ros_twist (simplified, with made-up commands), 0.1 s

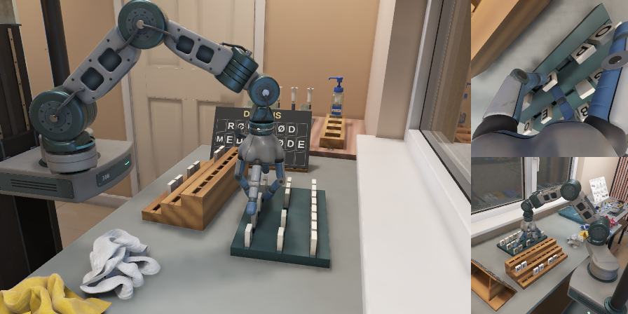R 593 7 63, 0 0 -100, 100 2 0, 19, tips 0 -19 158, 124 0 138, 0 19 158, -124 0 138. Base. Camera 718 -806 449, -21 92 -33, 97 23 1

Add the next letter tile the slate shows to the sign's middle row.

twist: {linear: {x: 0.000, y: 0.000, z: 0.000}, angular: {x: 0.00, y: 0.00, z: 0.00}}
gripper: {position: 0.019}
thumb: {thumb_x: 0.000, thumb_y: 0.000, thumb_z: 0.000}
index: {index_x: 0.000, index_y: 0.000, index_z: 0.000}
middle: {middle_x: 0.000, middle_y: 0.000, middle_z: 0.000}
ring: {ring_x: 0.000, ring_y: 0.000, ring_z: 0.000}
cmd_vel: {linear: {x: 0.000, y: 0.000}, angular: {z: 0.00}}
